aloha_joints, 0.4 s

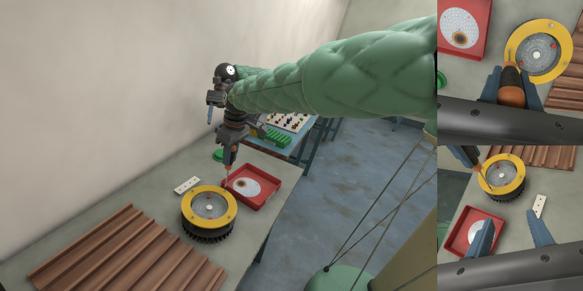R joints 43 45 -44 91 96 -72 -57, 834 -241 265, 7 71 -70, 99 -10 0, 50. L joints 94 18 -116 91 93 -65 -145, 783 -49 232, 0 0 -100, 60 80 0, 27. Torso joints 886. Base. Camera 841 551 658, -2 -85 -53, -100 -3 9
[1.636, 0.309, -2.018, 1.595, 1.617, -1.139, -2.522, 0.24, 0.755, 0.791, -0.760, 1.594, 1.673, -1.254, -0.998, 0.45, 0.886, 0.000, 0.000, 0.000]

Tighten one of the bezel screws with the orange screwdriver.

[1.659, 0.299, -2.045, 1.597, 1.645, -1.120, -1.664, 0.00, 0.757, 0.792, -0.759, 1.597, 1.674, -1.257, -0.995, 0.45, 0.883, 0.000, 0.000, 0.000]
